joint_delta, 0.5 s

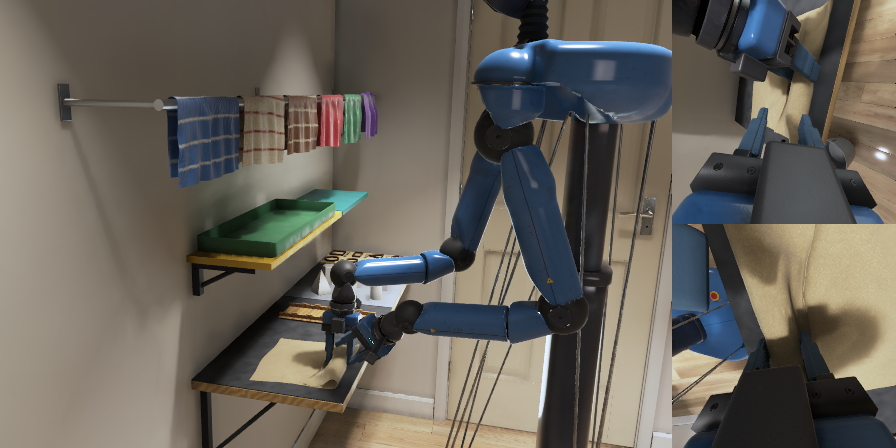R joints -29 11 79 7 -86 -60, 449 19 778, 1 14 -99, 100 -2 0, 45. L joints -11 -28 112 23 -34 -103, 407 103 842, 71 -36 -61, -64 1 -76, 45. Torso joints 723. Base. Camera 106 1441 1468, 24 -95 -22, -97 -25 2

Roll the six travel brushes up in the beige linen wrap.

R510519477518476493497 L496499494503514497500 B500500500
